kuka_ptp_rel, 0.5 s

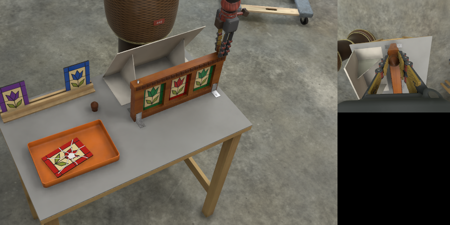R joints -5 16 38 81 1 43 95, 620 61 235, 1 1 -100, 100 -2 1, 29. Torso joints 392. Base. Camera 1641 -870 1354, -54 38 -75, 48 87 9

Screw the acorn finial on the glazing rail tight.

PTP_REL {A1 -0.09, A2 -0.24, A3 -0.25, A4 0.80, A5 0.05, A6 -0.80, A7 61.98}
GRIP(0.2)
